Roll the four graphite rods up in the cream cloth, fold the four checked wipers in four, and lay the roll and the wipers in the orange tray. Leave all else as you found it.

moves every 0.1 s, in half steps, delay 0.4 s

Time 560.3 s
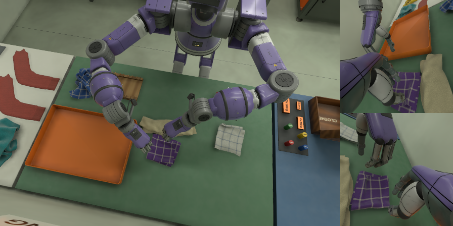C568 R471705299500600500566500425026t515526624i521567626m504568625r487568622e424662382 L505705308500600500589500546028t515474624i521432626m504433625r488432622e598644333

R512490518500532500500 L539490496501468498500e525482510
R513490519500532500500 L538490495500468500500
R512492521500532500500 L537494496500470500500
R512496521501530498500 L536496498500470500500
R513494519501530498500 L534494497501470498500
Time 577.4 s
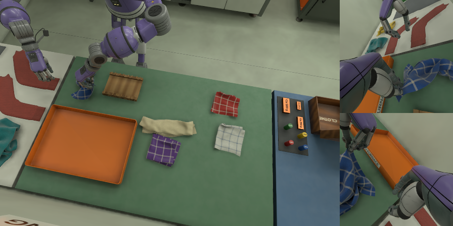C568 R350706383500600500529500404026t515526624i521567626m504568625r487568622e301659469 L397709375500600501594499533000t515462625i522450625m504451626r488453622e487643409

R534544475500466500500e521516466
R533544477500466500500e524514463
R536546476498466499500
R539548476498468499500
R542554475500470500500
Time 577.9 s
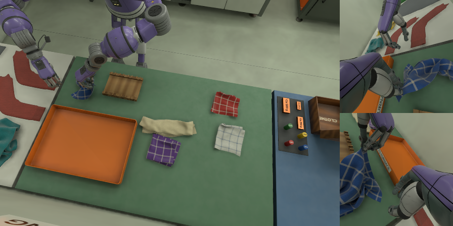C568 R357714378500600501551500414026t515526624i521567625m504568625r487568622e306663462 L397710375500600500594499533000t515462625i522450625m504451626r488453622e487643409

R539556476500472500500 L500500500
R526554484500482500500
R512548494
R501538498497498500500
R500528500
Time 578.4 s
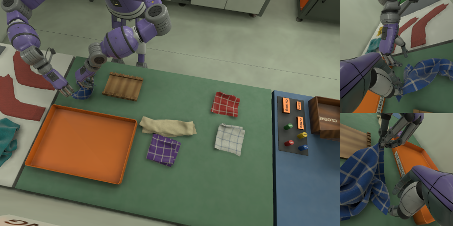C568 R367727372500600501573500432026t515526624i521567625m504568625r487568622e315670452 L397709375500600500594499533000t515462625i522450625m504451626r488453622e487643409

R500516500
hold
hold
hold
hold
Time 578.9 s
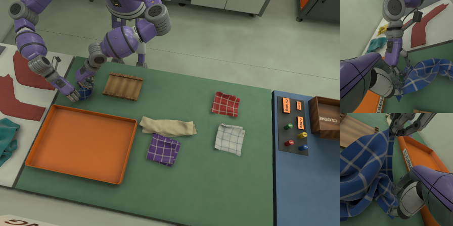C568 R368736371500600500576500435026t515526624i521567625m504568625r487568622e318675451 L397709375500600501594499533000t515462625i522450625m504451626r488453622e487643409

hold
hold
R500504500
R500506500
R500508500
R500508500
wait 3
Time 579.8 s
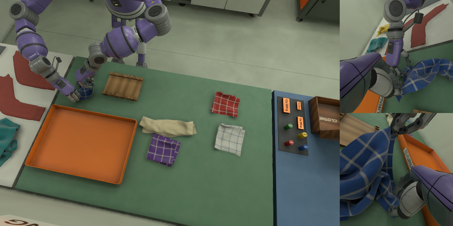C568 R368737371501600500576499435026t515526624i521567625m504568625r487568622e318675451 L397709375500600500594499533000t515462625i522450625m504451626r488453622e487643409

R499510502
R499508502m500499500
Rt501501501
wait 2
Rm500501500
hold
R500508500502500501500t500506500i500496500m500495500r500494500
R500508500503500502500i500495500m500495500
R500508500503500502500t500507500i500495500m500495500r500494499
Rt500507499i500495500m500495500r500494499
Rt500506499i500495500m500495500r500494500
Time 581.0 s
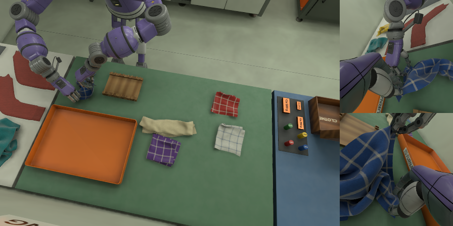C568 R368736371500600500576500435025t515527625i521567625m504567625r487568622e318675450 L397709375500600500594499533000t515462625i522450625m504451626r488453622e487643409

Rt500506500i500495500m500495500
Rt500504500i500495500m500495500r500495500
R499510502t500504500i500495500m500495500r500494500
Rt500506500i500495500m500495500r500494500
Rt500506500i500494500m500494500r500494500
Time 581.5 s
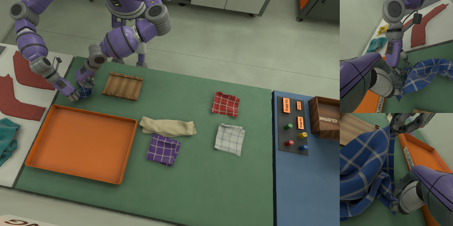C568 R368736371499600501576501435006t515537624i521558625m504558625r487557622e318675450 L397709375500600500594499533000t515462625i522450625m504451626r488453622e487643409

Rt500504499i500494499m500494499r500495500
R500510503t500502499i500493498m500493499
Rt500510497i499494498m500497498
R498508503t501515496i499493498m501497498
Rt501516495
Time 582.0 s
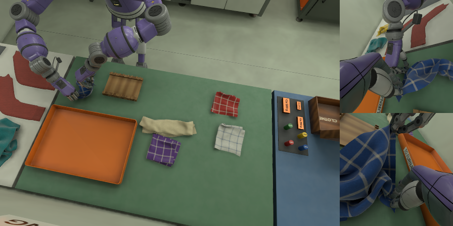C568 R368736371499600501576501435000t515538626i521554626m504553626r487549622e318675450 L397709375500600500594500533000t515462625i522450625m504451626r488453622e487643409

hold
R499510502i499492497
hold
hold
hold
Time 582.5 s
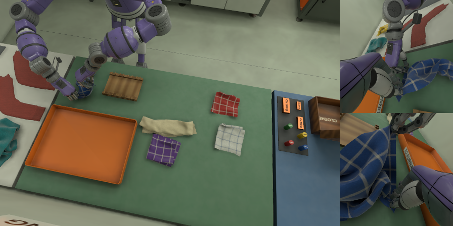C568 R368736371499600501576501435000t515538626i521553626m504552626r487547622e318675450 L397709375500600500594499533000t515462625i522450625m504451626r488453622e487643409

hold
hold
R499508502
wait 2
R498500503
R495490504
R492476504
R489464505
R485454507
R481450509498500499500
R476446513
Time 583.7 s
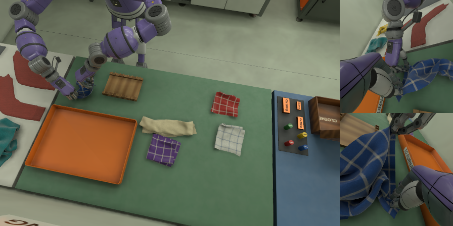C568 R367733371499600501576502435000t515538626i521553626m504552626r487547622e317674450 L397709375500600501594499533000t515462625i522450625m504451626r488453622e487643409

R474448516
R471450517
R469452520e477472523
R472460519
R473466518
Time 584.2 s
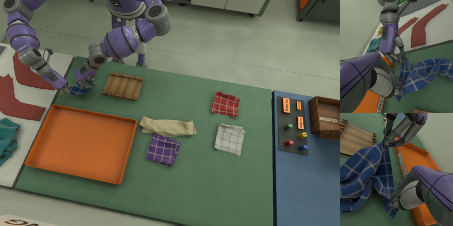C568 R362720375499600500576501435000t515538626i521553626m504552626r487547622e312669455 L397709375500600501594500533000t515462625i522450625m504451626r488453622e487643409

R481478513501500498500
R486484510
R492492504
hold
hold
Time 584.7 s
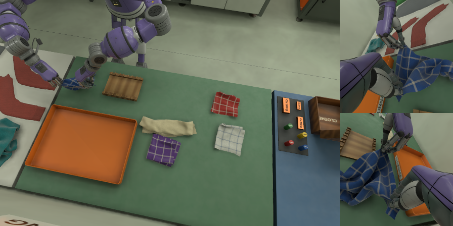C568 R355711379500600500576500435000t515538626i521553626m504552626r487547622e307664460 L397709375500600501594499533000t515462625i522450625m504451626r488453622e487643409

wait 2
R499498502 L500498500
R501492506 L502492501
R501484508 L504484505
R501472513 L506474509500502500500
R502464518500498500500 L506466509
